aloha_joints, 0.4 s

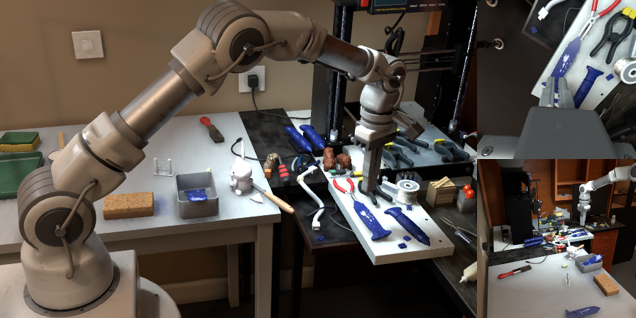R joints 78 47 9 70 -8 64 -94, 202 -577 103, 0 0 -100, 44 -90 0, 5. Torso joints 227. Camera -650 -162 675, 86 -14 -49, -17 -99 -1
[1.357, 0.819, 0.165, 1.213, -0.135, 1.123, -1.641, 0.06, 0.227]

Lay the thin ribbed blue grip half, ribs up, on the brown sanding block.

[1.360, 0.915, 0.141, 1.062, -0.122, 1.175, -1.593, 0.48, 0.227]
